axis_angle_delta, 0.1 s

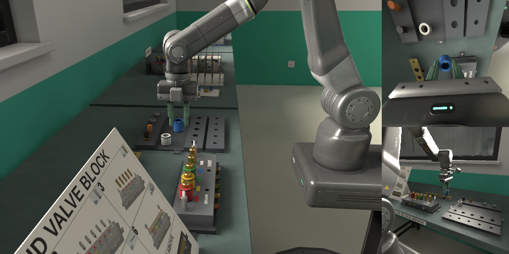R 537 6 944, 0 -1 -100, -100 1 0, 31. Base. Camera 413 902 1316, 9 -91 -40, -100 -9 -1

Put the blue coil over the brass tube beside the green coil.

position: -1.6 4.7 0.7; rotation: 0.86 0.51 0.08 0.3; gripper: 0.0
base: 0.0 0.0 0.0
